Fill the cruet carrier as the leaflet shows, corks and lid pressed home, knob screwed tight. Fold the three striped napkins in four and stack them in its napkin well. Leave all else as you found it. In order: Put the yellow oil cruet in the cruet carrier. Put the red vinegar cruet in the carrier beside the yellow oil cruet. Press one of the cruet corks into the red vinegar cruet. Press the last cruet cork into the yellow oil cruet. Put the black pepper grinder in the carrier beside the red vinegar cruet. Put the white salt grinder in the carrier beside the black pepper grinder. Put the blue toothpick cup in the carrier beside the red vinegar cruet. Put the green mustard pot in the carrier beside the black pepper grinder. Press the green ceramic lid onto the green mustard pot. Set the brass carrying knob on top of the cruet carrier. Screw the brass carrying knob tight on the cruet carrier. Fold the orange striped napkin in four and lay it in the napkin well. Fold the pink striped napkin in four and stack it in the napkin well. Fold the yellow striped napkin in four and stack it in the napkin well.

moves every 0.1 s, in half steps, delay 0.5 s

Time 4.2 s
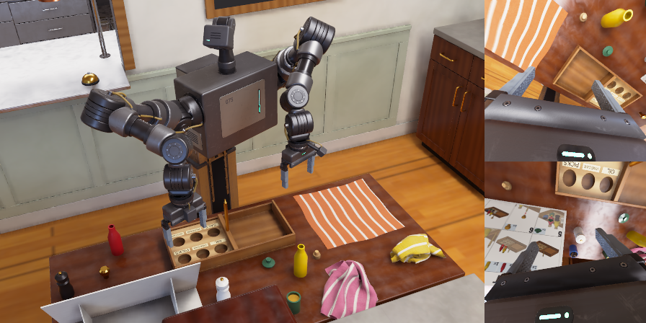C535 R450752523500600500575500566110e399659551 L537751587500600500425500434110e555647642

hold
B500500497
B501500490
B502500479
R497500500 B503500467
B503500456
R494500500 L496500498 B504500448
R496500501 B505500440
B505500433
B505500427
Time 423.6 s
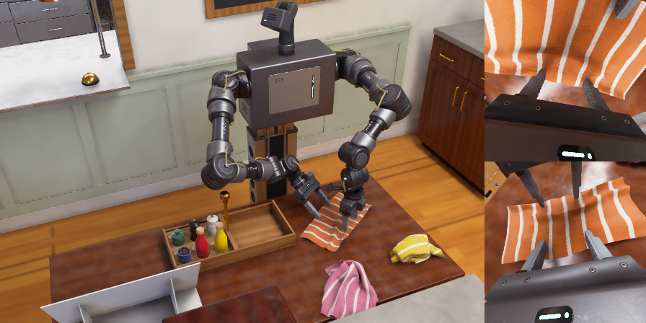C535 R566807611562565455442499419072e471746594 L587810595501600501558499581068e622706633

hold
hold
hold
hold
hold
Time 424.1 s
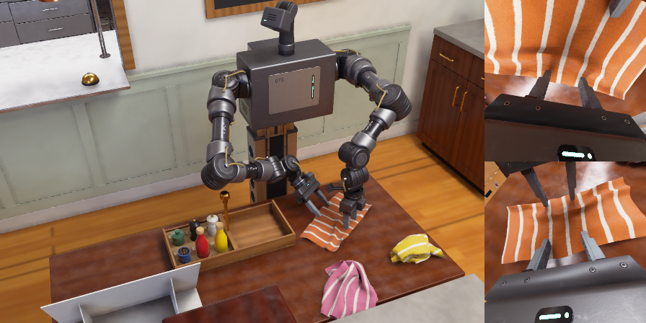C535 R566807611562565455442499419052e471746594 L587810596501600501558499581053e622706633

hold
R498500501500502500500 L499500498500502500500
R498502501500504500500 L497500497498504501500
R498506501502508499500 L495502494498508501500
R498508501500510497500 L495502491498510501500
R498508501500510497500 L495504491500510500500
R498506501500508500500 L495504491500508500500
R499504498 L496506495
R500504500
L500502500
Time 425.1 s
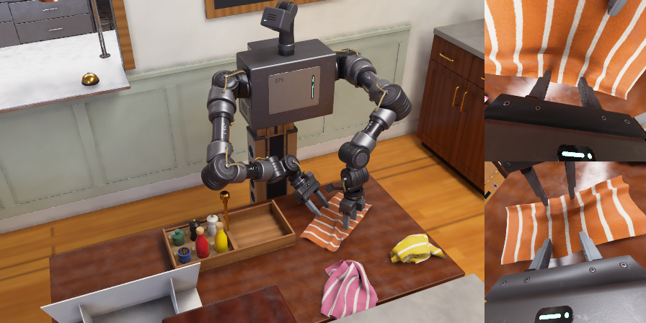C535 R565808611560565453439500421052e472748595 L587810595500600500561500579053e621706632

hold
R500500500
hold
hold
L500502500
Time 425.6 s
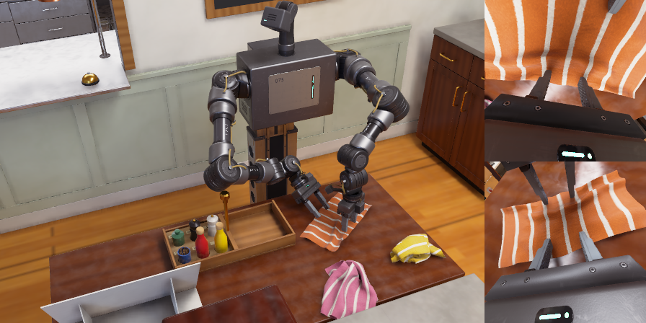C535 R565810611558565451435500424052e473749595 L586811593500600500564500576053e620707632

R500502500 L500504500
R500504500 L500506500
R500506500 L498506501
R500506500 L498506501
R500508500 L500506500
L502506499
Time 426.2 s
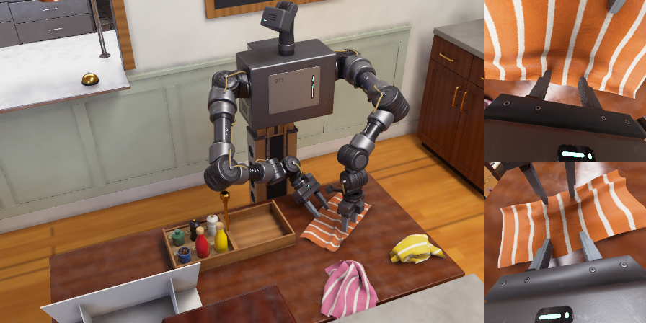C535 R565810611558564451435500424052e473749595 L586811593500600500564500577053e620707632

L500506500500502500500
hold
hold
R500508500500500500497 L502506499500500500497
R500506500 L502506499500500500496
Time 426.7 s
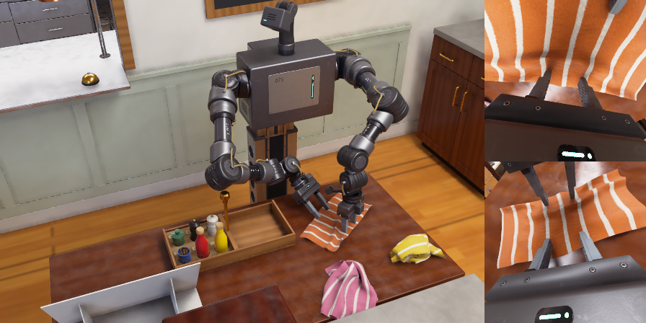C535 R565810611559564450435500424052e475748595 L586812593500600500564500577053e620708632

L502506499500500500508
R500506500501500502497 L500506500500500500497
hold
R498508501501500502497
hold
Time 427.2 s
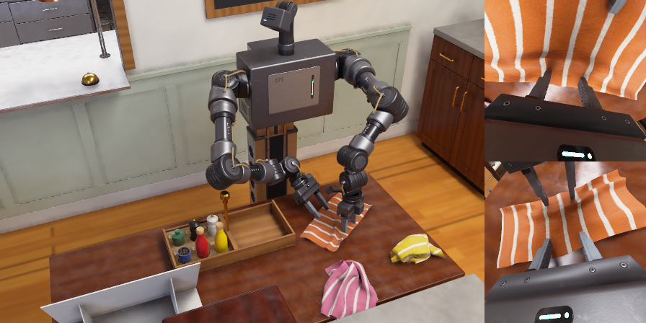C535 R565810611559564450435500424050e476747594 L586812593500600500565500576049e620708632

R498506501501498502497 L502504499500500500497
hold
R499508498501500502497 L502506499500500500497
hold
R500506500500500500497 L501506502500500500497
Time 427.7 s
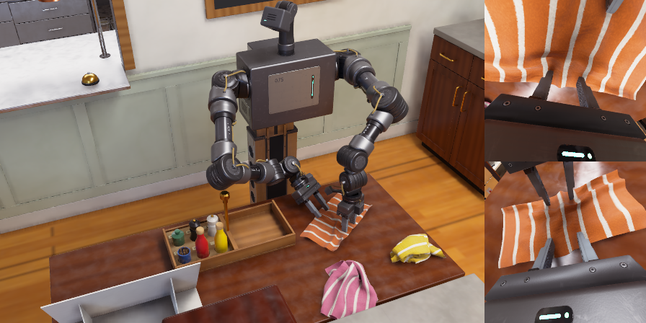C535 R565810611559564450435500424044e476747595 L586812593500600500565500576046e619708632

hold
R500508500501500502497 L500506500500500500497
R498506501501500502500
R498506501501500502497 L500506500500500500497
hold
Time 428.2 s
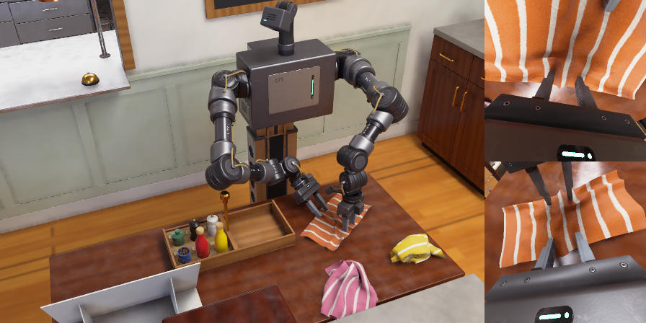C535 R565810611559564450435500424036e475747595 L586812593500600499565500576038e619708632

R500508500501500502497 L502506499500500500497
hold
R500506500500500500497 L500506500500500500497
hold
R500508500501500502497 L503506500501500502497
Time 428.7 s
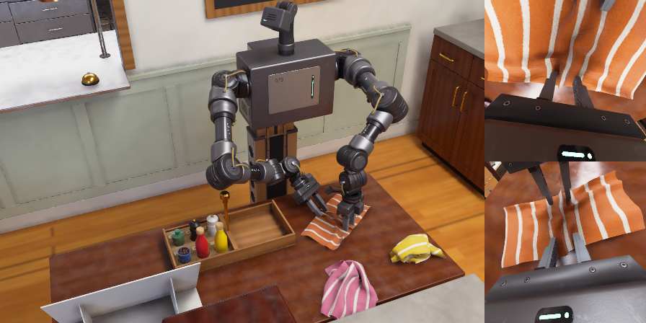C535 R565810611559564450435500424030e475747595 L586812593501600499565500576032e619708632

hold
R497506500501500502497 L500506500500498500497
hold
R500508500500500500497 L500506500500500500497
hold
